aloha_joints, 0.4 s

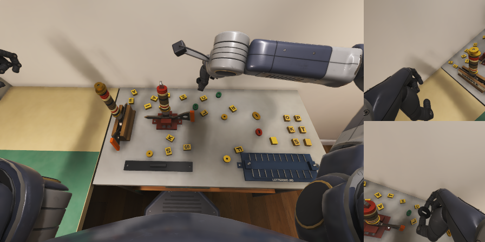R joints 32 97 -88 111 59 -82 98, 483 -60 1011, 3 17 -99, 98 -21 0, 12, tips 18 27 107, 17 64 108, 6 44 63, -10 42 56, -22 42 51. L joints 85 74 -46 83 84 -96 -19, 420 499 1079, -1 -9 -100, -98 18 0, 26, tips 16 -19 107, 16 -75 108, 6 -44 74, -10 -40 66, -21 -39 59. Torso joints 566. Base. Head 1 60. Camera 100 2 1410, 50 1 -87, 2 -100 0
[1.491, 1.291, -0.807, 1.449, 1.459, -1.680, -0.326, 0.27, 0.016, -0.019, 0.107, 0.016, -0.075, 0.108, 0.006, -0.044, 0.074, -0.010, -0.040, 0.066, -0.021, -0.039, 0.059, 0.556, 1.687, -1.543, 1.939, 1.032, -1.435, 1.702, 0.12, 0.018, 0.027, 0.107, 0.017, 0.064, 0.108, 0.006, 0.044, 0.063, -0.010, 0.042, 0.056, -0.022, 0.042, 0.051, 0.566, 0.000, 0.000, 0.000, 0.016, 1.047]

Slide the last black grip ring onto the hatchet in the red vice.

[1.490, 1.293, -0.806, 1.448, 1.461, -1.681, -0.325, 0.26, 0.016, -0.019, 0.108, 0.017, -0.075, 0.108, 0.006, -0.044, 0.074, -0.010, -0.040, 0.066, -0.021, -0.039, 0.059, 0.291, 1.753, -1.482, 1.801, 1.119, -1.476, 1.660, 0.00, 0.017, 0.037, 0.102, 0.019, 0.054, 0.103, 0.006, 0.045, 0.063, -0.010, 0.043, 0.055, -0.021, 0.041, 0.052, 0.565, 0.000, 0.000, 0.000, 0.016, 1.047]
